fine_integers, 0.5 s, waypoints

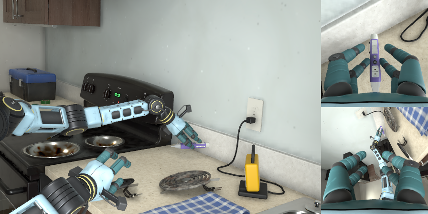R 455 66 182, 22 97 -4, -36 5 -93, 31, tips 19 -24 131, 19 23 131, -19 24 131, -19 -24 131. L 590 718 86, 67 35 -66, 31 -93 -18, 38, tips 19 27 131, 19 -27 131, -19 -17 134, -19 18 134. Camera 688 -821 514, -15 97 -19, 99 16 4
45493,6604,18197,-15376,4750,1155,3086,1889,-2363,13068,1857,2344,13072,-1857,2404,13081,-1857,-2423,13105,59037,71845,8635,-26040,-3159,-11128,3792,1893,2723,13149,1857,-2689,13136,-1857,-1669,13355,-1857,1786,13447

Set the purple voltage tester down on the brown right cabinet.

45490,6622,15597,-15449,4725,1157,2958,1889,-2369,13064,1857,2357,13068,-1857,2369,13074,-1857,-2354,13076,59008,71868,5835,-26104,-3180,-11120,3785,1893,2723,13145,1857,-2758,13135,-1857,-140,12810,-1857,482,13059
